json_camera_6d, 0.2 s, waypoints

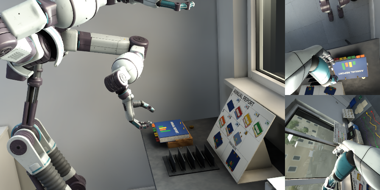R 126 -354 1151, 92 -19 34, 38 60 -70, 119, tips 21 -14 152, 30 130 154, 6 130 155. L 33 105 1649, 88 26 40, 27 -96 3, 44, tips 22 -26 153, 34 -90 155, 9 -91 155. Base. Camera 740, -10 -95 -28
{"right": {"position": [0.126, -0.354, 1.151], "rotation": [0.071, -0.778, -0.625, 0.383, 0.600, -0.703], "gripper": 0.119, "thumb": [0.021, -0.014, 0.152], "index": [0.030, 0.130, 0.154], "middle": [0.006, 0.130, 0.155]}, "left": {"position": [0.033, 0.105, 1.649], "rotation": [-0.395, -0.080, 0.915, 0.269, -0.963, 0.032], "gripper": 0.044, "thumb": [0.022, -0.026, 0.153], "index": [0.034, -0.090, 0.155], "middle": [0.009, -0.091, 0.155]}, "base": [0.000, 0.000, 0.000]}

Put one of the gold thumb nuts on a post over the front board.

{"right": {"position": [0.126, -0.354, 1.152], "rotation": [0.072, -0.778, -0.625, 0.383, 0.600, -0.703], "gripper": 0.119, "thumb": [0.021, -0.014, 0.152], "index": [0.030, 0.130, 0.154], "middle": [0.006, 0.130, 0.155]}, "left": {"position": [0.052, 0.075, 1.621], "rotation": [-0.556, 0.071, 0.828, 0.243, -0.939, 0.244], "gripper": 0.048, "thumb": [0.022, -0.025, 0.153], "index": [0.034, -0.093, 0.155], "middle": [0.009, -0.092, 0.154]}, "base": [0.000, 0.000, 0.000]}
